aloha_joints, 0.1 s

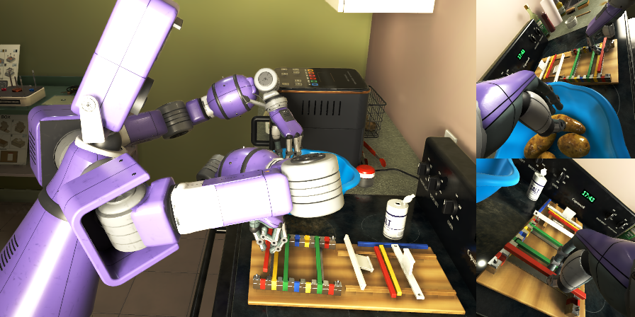R joints 131 37 -113 141 63 -104 142, 394 -146 69, 5 -4 -100, 77 -63 6, 5, tips 15 36 124, 24 56 126, 6 56 126, -10 43 56. L joints 107 21 -55 61 96 -90 -48, 591 53 172, 0 0 -100, -4 100 0, 17, tips 15 -31 125, 24 -63 126, 6 -63 126, -10 -40 66. Torso joints 437. Base. Camera -136 -852 693, 49 77 -41, 84 -54 0
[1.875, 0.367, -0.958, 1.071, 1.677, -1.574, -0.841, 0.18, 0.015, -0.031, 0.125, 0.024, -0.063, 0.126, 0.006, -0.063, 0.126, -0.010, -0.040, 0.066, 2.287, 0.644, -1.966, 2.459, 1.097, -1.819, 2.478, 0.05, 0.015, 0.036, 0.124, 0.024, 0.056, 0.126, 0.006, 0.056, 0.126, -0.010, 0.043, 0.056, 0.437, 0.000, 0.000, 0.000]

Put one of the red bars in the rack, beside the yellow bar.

[1.874, 0.367, -0.958, 1.071, 1.676, -1.573, -0.842, 0.18, 0.015, -0.031, 0.125, 0.023, -0.063, 0.126, 0.006, -0.064, 0.126, -0.010, -0.040, 0.066, 2.281, 0.644, -1.969, 2.457, 1.092, -1.816, 2.478, 0.00, 0.016, 0.051, 0.119, 0.022, 0.048, 0.123, 0.005, 0.049, 0.123, -0.010, 0.042, 0.057, 0.437, 0.000, 0.000, 0.000]
